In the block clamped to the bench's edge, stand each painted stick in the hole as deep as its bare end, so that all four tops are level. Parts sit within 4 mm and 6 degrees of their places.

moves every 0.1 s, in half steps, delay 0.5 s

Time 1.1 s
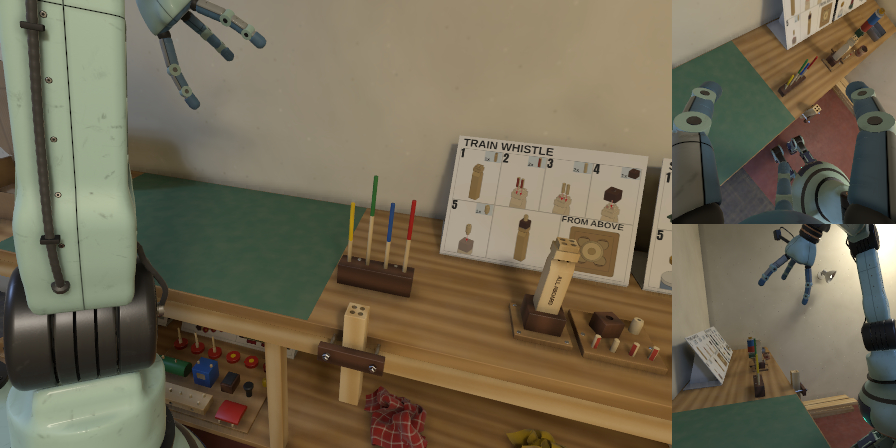C528 R455524426563575522519512403142t500418647i571541647m429541647e456480335

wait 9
R500502500502502500500t500501500i499500500m501500500
R504506500508510501500t500512500i490494500m510494500
R508512501516522502500
R514520503526536503500t500511499i491495499m509495499
R517526506534548504500t500507499i491495499m509495499
R519528506540556504500t500506500i490495500m510495500
R522530504546560507500t500505500i490494500m510494500
R524532505548560507500t500506500i489494500m511494500
R526530505548562507500t500507500i490494500m510494500
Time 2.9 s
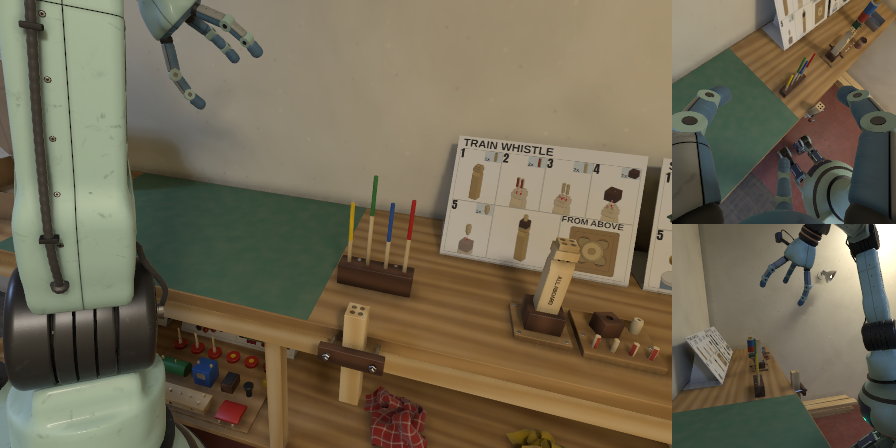C528 R457526426565573520507521402126t500429647i561535647m439535647e455480335

R523528507547562509500t500508500i490494500m510494500
R525528507549564507500t500508500i490494497m510494497
R526526505550562505500t500508500i490494493m510494493
R526526505550560505500t500509500i490494489m510494489
R528526505552560506500t500510500i489494489m511494489
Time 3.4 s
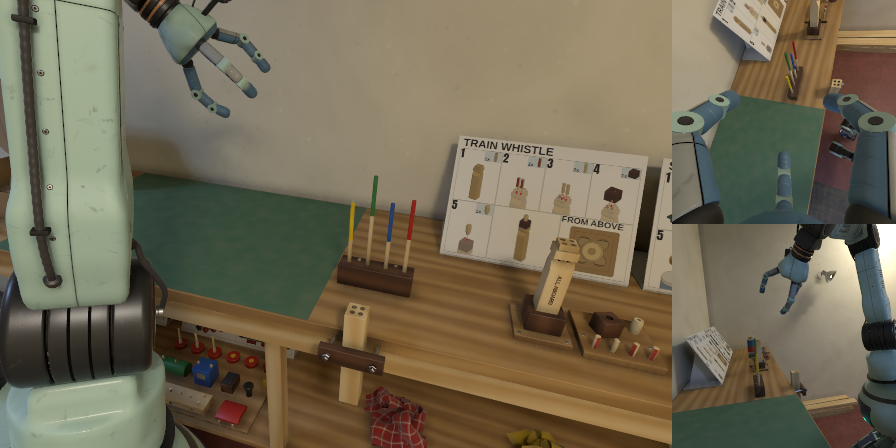C528 R464535428570571512452558434095t500440646i546527647m454527647e453480340

R528524505552558504500t500512494i490494492m510494492
R528522505554560502500t500512490i490494496m510494496
R527516507554558504500t500512487i492495499m508495499
R527512507556554504500t500511491i495497500m505497500
R528506505556552504500t500509495
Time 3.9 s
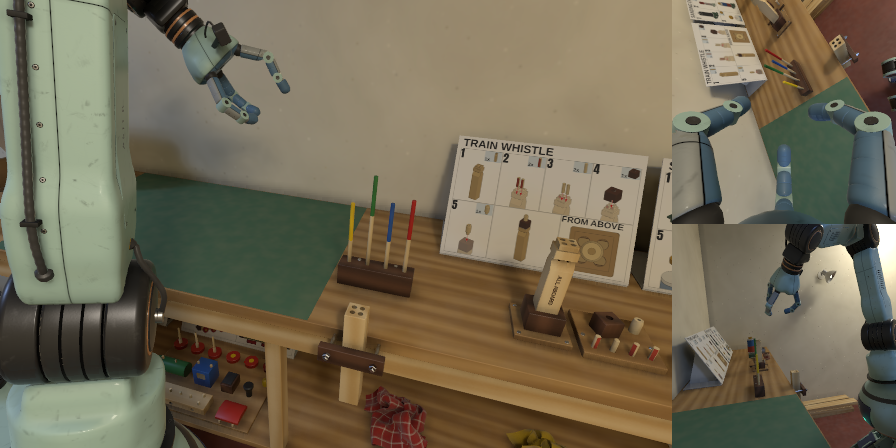C528 R470542429570572505429570495065t500451647i532518638m468518638e451481343

R530502503558552504500t500507499
R532500503562552507500t500505500
R530498503563546509500t500505500
R532498503565544511500t500503500
R532500501565540515500
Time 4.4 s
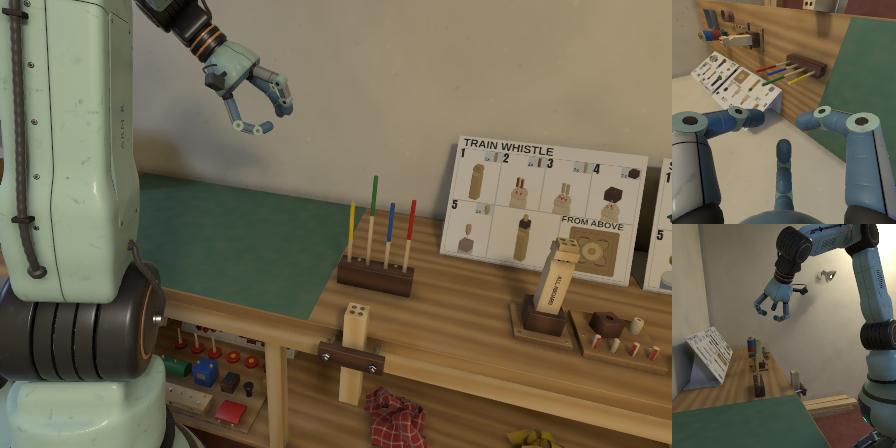C528 R478547431569572504443551565034t500470633i520511633m480511633e451481345

R530500501564538521500
R532498501563536531500
R532498501560534539500
R532498499553534546500
R532500499549532552500
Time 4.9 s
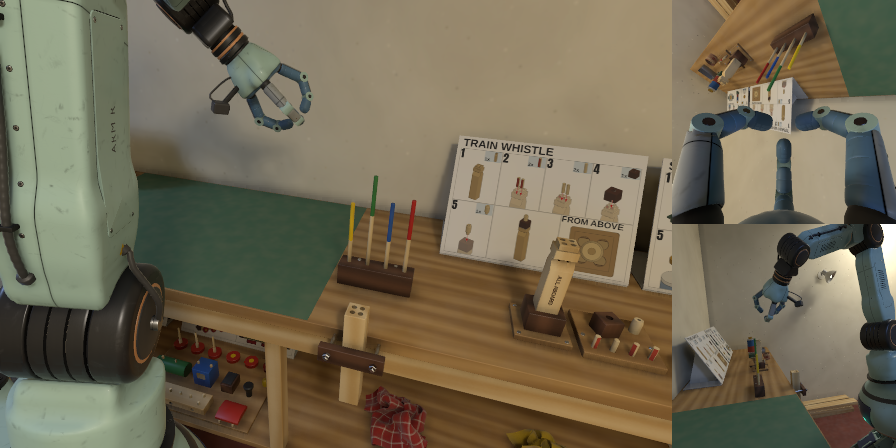C528 R487547432567573516480497598029t500478633i519511633m481511633e452480338

R534498502543532553500
R532498501533532550500
R532500501525534549500
R530504501517532550500
R528508503509532545500
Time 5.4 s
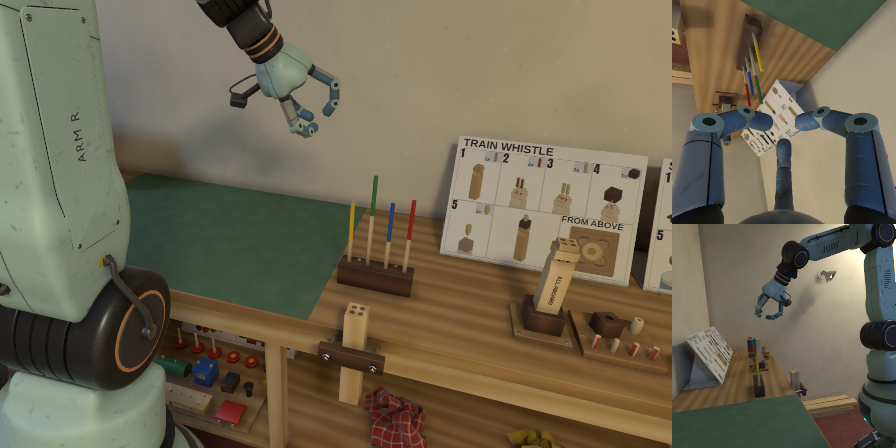C528 R495547433549579537525447581028t500478633i519511633m481511633e448479326

R530508503505534543500
R528510501500534538500
R528510499496534536500
R528510501495536532500
R528512501493536529500
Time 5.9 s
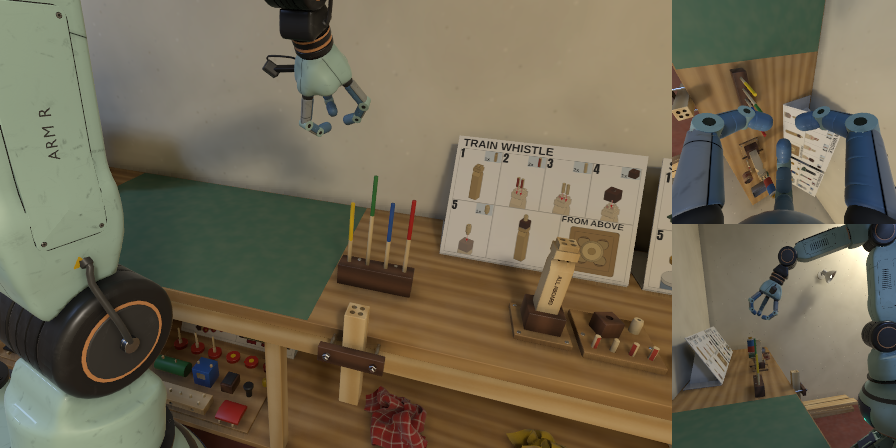C528 R503547433523586546572453551028t500478633i519511633m481511633e443479330

R526512499491534525500
R526512499490534521500
R524512499490532519500
R524512499490532517500
R524516499488532515500
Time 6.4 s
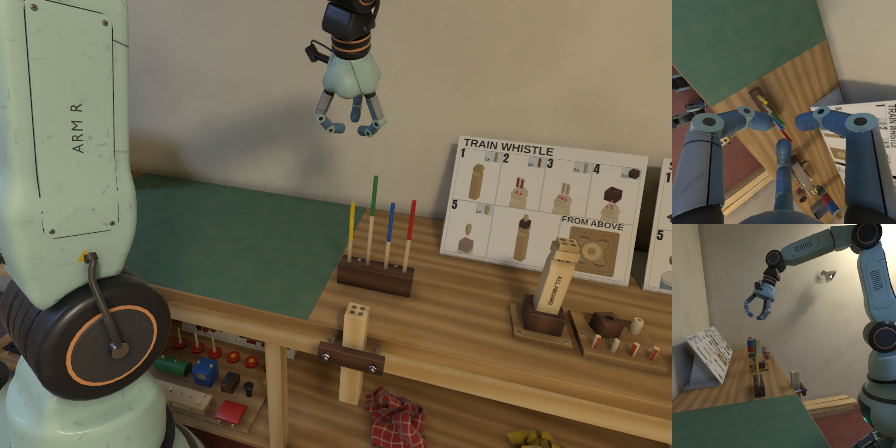C528 R512551433506592539597485519028t500478633i519511633m481511633e451481343

R522518498489530513500
R522516498491528511500
R520514498491528511500
R516512498491522507500
R512508499493516505500
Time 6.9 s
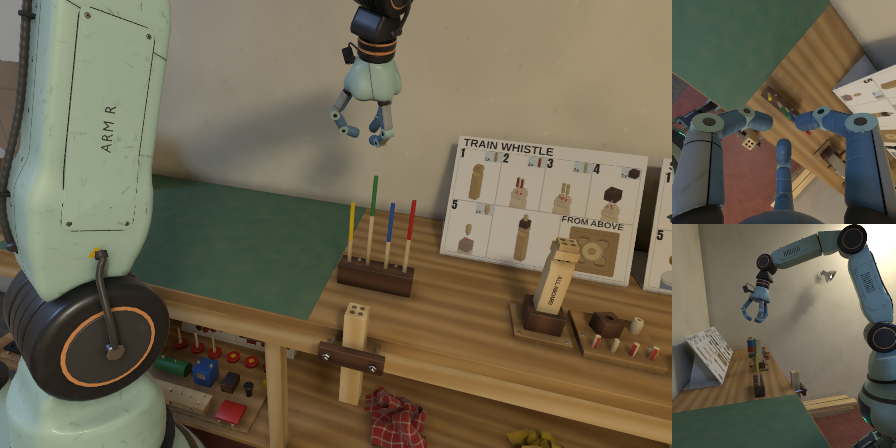C528 R518554433500595530600502492028t500478633i519511633m481511633e457483350

R506502499
R504500500498502500500
hold
R500500500500500500500
R498504500500500500500
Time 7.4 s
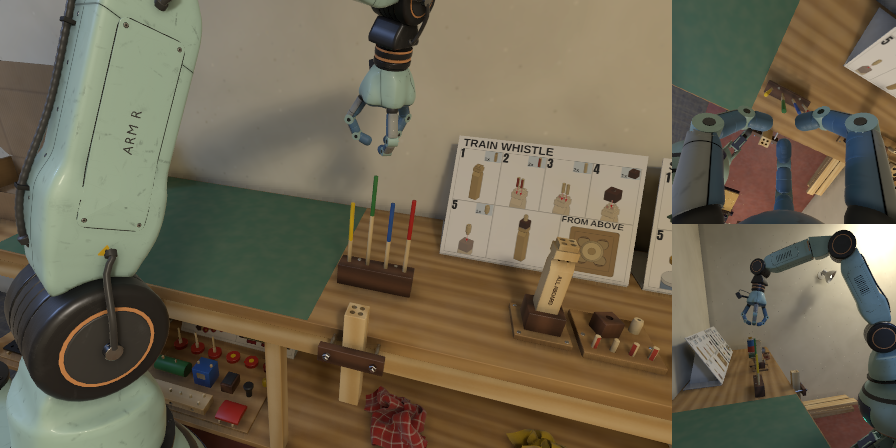C528 R523558432497598521594510468028t500478633i519511633m481511633e464486356

R498520504490500499500
R499538510480500496500
R499548512474500495500
R499548508476500497500
R500544504484500498500
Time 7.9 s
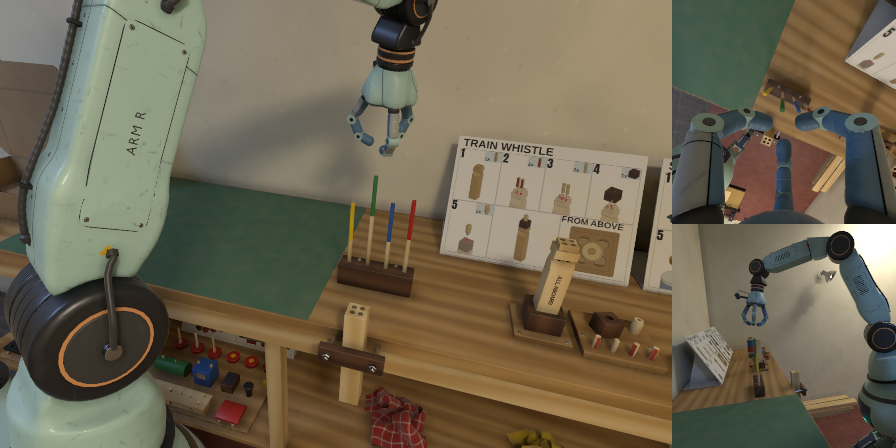C528 R524558432497598520593510465028t500478633i519511633m481511633e465487357

R498538502492500499500
R498528500
R500522500
hold
hold
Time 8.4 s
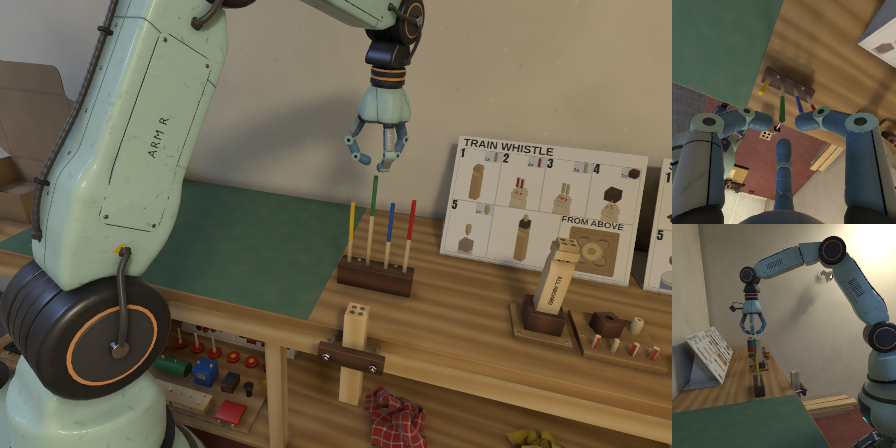C528 R523569433499600502593502464028t500478633i519511633m481511633e469490364

R500500500
hold
Rt500505500i495497500m505497500
hold
hold
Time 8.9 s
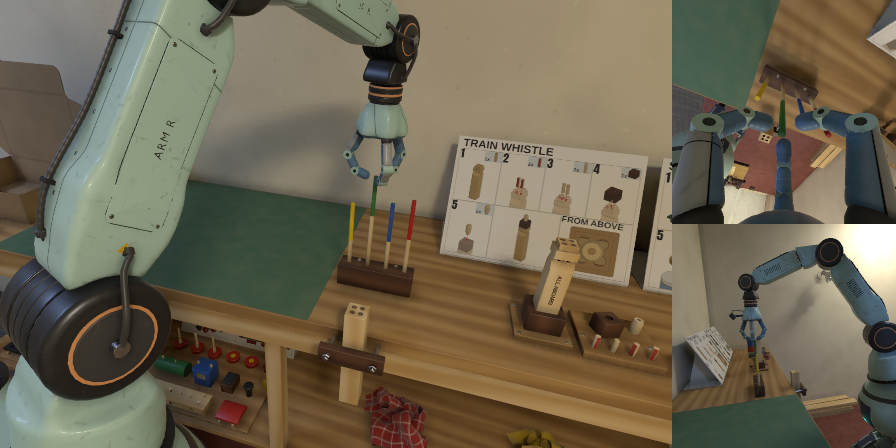C528 R523575433500600500593501464028t500478633i519511633m481511633e470492367

Rt500504500i495497500m505497500
Rt500504500i495497500m505497500
Rt500504500i495497500m505497500
Rt500505500i495497500m505497500
Rt500505500i495497500m505497500
Rt500505500i495497500m505497500
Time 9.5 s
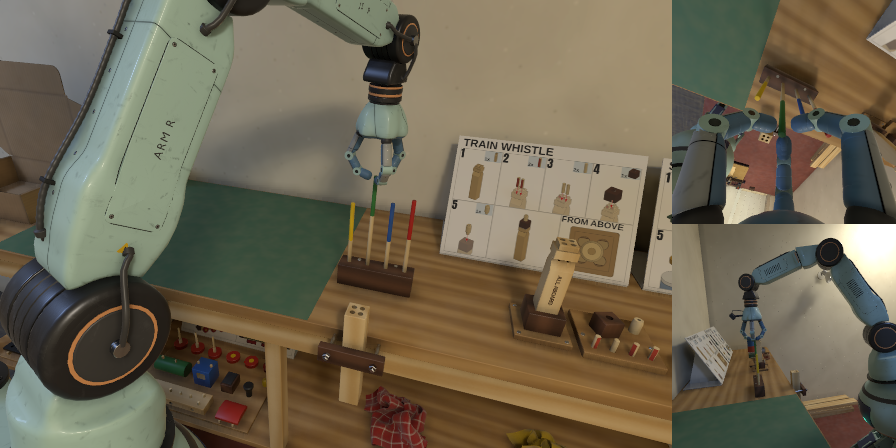C528 R523575433500600500593501464018t500483633i515508633m485508633e470492367

Rt500503497i494497495m506497495
Rt500510491i485492486m515491486
R500498500t500517484i478487475m522487475
R500480500t500518485i477487475m523487475
R500460500
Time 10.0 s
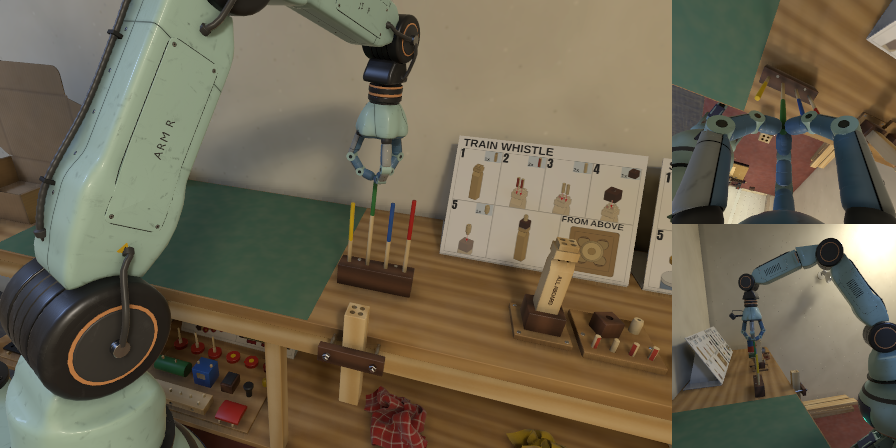C528 R523574433500600500593501464005t500489634i509505634m491505634e470492366

R498440496
R496430485
R491436453
R487450418
R485464398498500500500
R483480396
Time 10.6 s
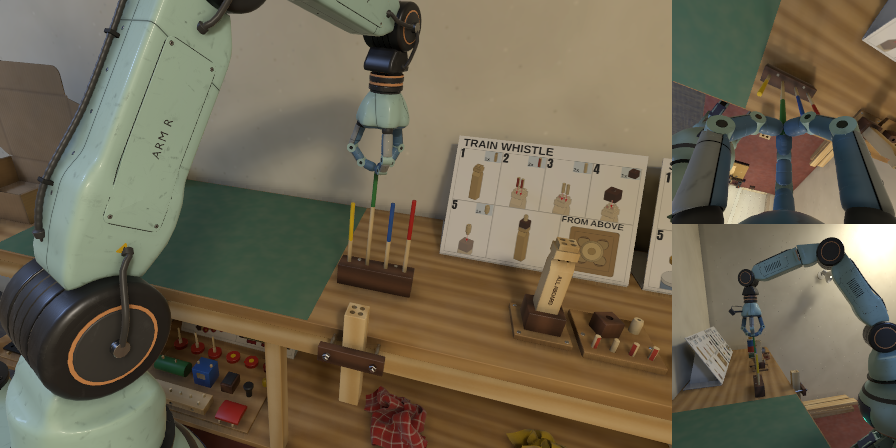C528 R523567433500600500593500464003t500489632i508504632m492505633e469491365

R483492394
R483498396
R484502406
R488506426
R494508447
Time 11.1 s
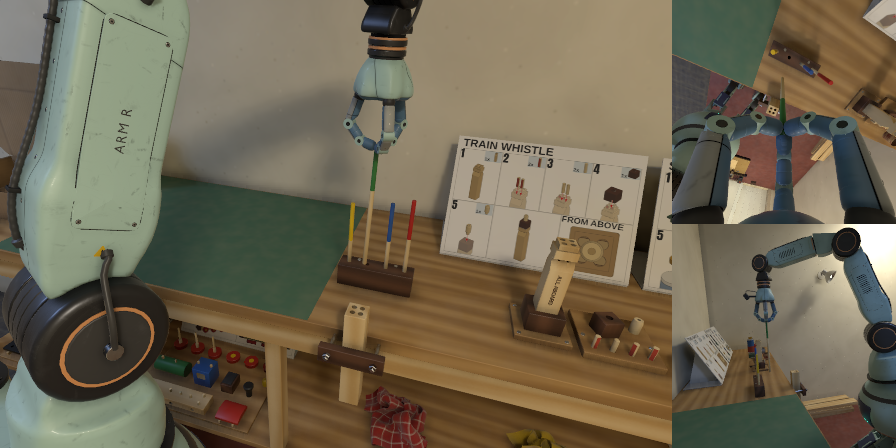C528 R520555415500600501593500464003t500489632i508504632m492505633e461485354

R496508463
R498506482
R499502494
hold
hold
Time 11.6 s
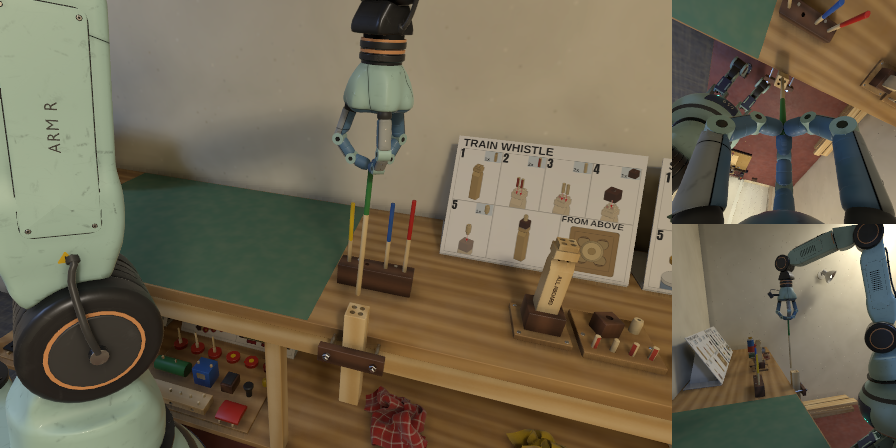C528 R516555390500600501593500464003t500489632i508504632m492505633e447480340

R502502498
R504504496
R507506495
R507506493
R507506495
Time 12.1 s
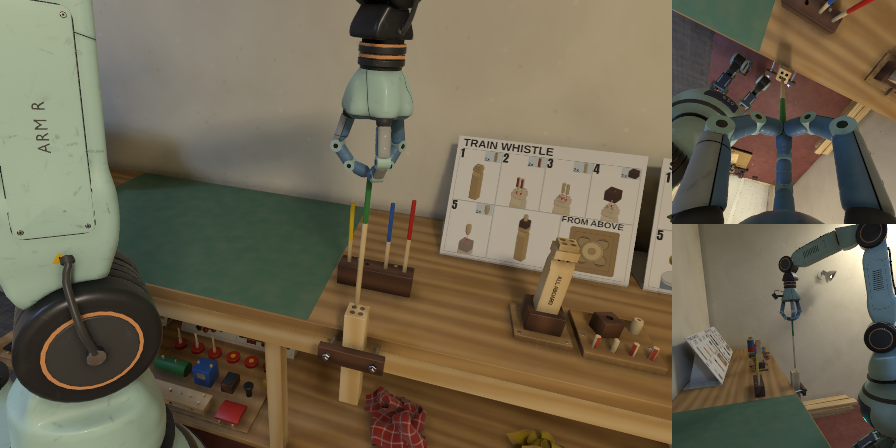C528 R516555387500600500593500464003t500489632i508504632m492505633e444480338

R504508496
R502510498
R500512500
R500512500
R500510500
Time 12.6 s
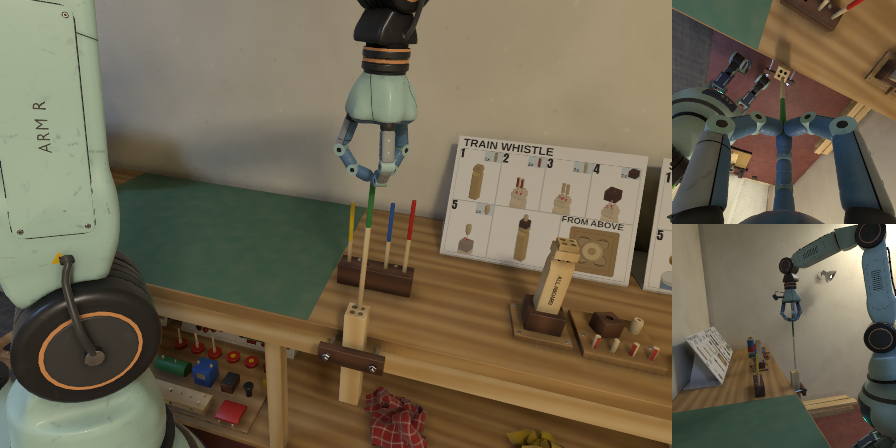C528 R517557385500600500593500464003t500489632i508504632m492505633e445480339

hold
hold
R498520504
R495544506
R498568504
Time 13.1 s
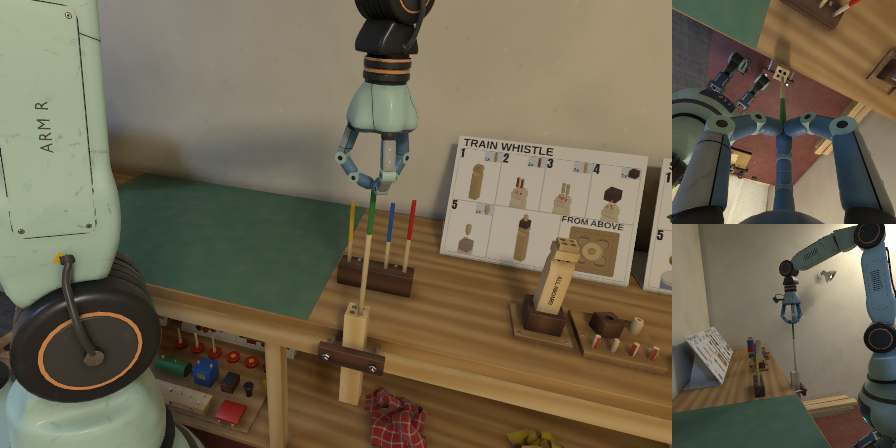C528 R517560385500600500593500464003t500489632i508504632m492505633e445480339

R500582502
R500576502
R498556500
R498526500
R500508500
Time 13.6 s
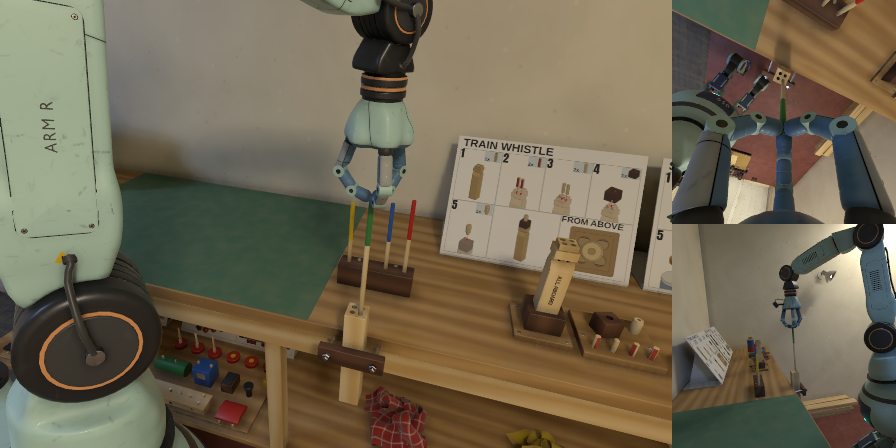C528 R517566386500600499593500464003t500489632i508504632m492505633e446480340

hold
hold
hold
R498504500t500517486i478487476m523486474
R496508500
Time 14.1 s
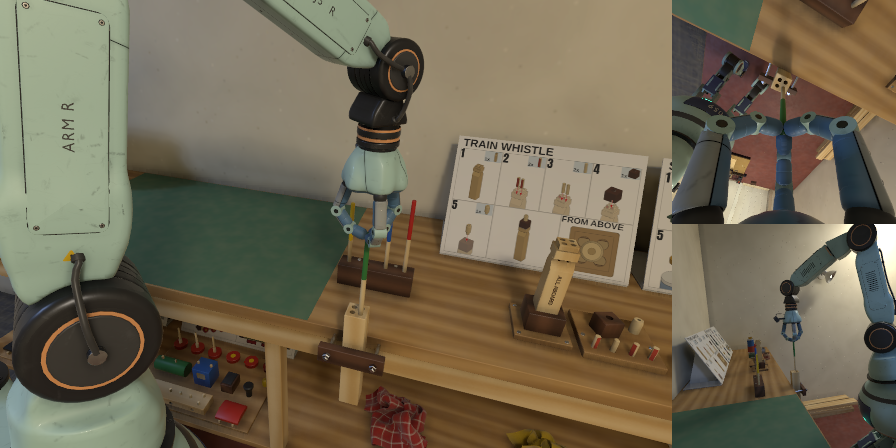C528 R517581386500600499593500464003t500489632i507504632m492505633e451481343

R498512500
R500510500
R500510500
R500510500
R500512500
R500512500
R500512500
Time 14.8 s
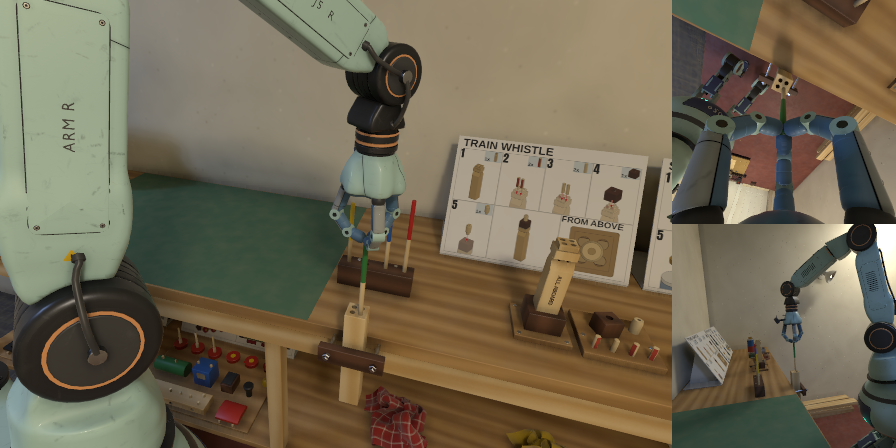C528 R516583386500600500593500464003t500489632i508504632m492505633e451481343

R500510500
R500510500
R500512500
R500512500
R500512500
